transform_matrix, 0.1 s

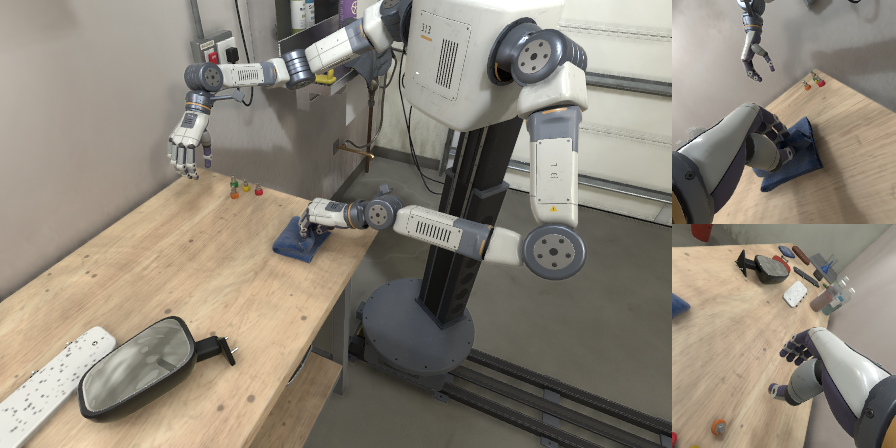R 658 -224 151, 4 3 -100, 71 70 5, 46, tips 15 16 124, 21 77 125, 4 77 125, -13 78 122, -28 80 109. L 459 6 43, 30 -37 -88, -55 68 -48, 4, tips 16 -37 123, 21 -61 124, 4 -51 127, -12 -49 122, -28 -51 109. Base. Camera 756 673 671, -37 -67 -64, -88 48 0
right matrix: -0.700 0.713 0.040 0.658 0.714 0.699 0.034 -0.224 -0.004 0.052 -0.999 0.151; gripper: 0.046; thumb: 0.015 0.016 0.124; index: 0.021 0.077 0.125; middle: 0.004 0.077 0.125; ring: -0.013 0.078 0.122; little: -0.028 0.080 0.109
left matrix: -0.779 -0.551 0.300 0.459 -0.627 0.685 -0.371 0.006 -0.001 -0.477 -0.879 0.043; gripper: 0.004; thumb: 0.016 -0.037 0.123; index: 0.021 -0.061 0.124; middle: 0.004 -0.051 0.127; ring: -0.012 -0.049 0.122; little: -0.028 -0.051 0.109
base: 0.000 0.000 0.000

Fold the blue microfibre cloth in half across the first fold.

right gripper: 0.047; index: 0.021 0.078 0.125; middle: 0.004 0.077 0.126; ring: -0.013 0.078 0.121
left matrix: -0.779 -0.552 0.299 0.460 -0.628 0.684 -0.371 0.004 0.000 -0.477 -0.879 0.046; gripper: 0.000; thumb: 0.016 -0.044 0.121; middle: 0.005 -0.044 0.123; ring: -0.012 -0.050 0.122
